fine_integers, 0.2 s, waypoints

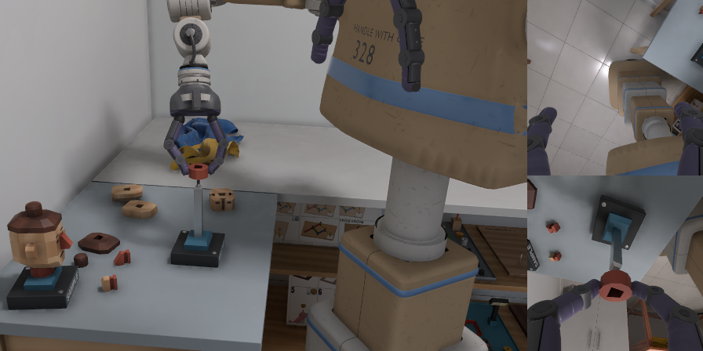R 320 -230 961, 11 40 -91, -96 27 0, 29, tips 0 -22 145, 0 23 146. L 298 178 1218, 0 0 -100, 0 -100 0, 126, tips 0 75 146, 0 -74 147. Base. Camera 623 589 1299, -44 -82 -37, -89 46 4
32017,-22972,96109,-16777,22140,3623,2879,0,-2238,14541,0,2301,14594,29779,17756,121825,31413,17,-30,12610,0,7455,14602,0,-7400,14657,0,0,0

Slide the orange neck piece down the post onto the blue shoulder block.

32059,-22980,94868,-16629,22134,3642,1408,0,-605,13965,0,-81,13710,29768,17760,121824,31405,17,-15,12610,0,7455,14602,0,-7400,14657,4,2,3
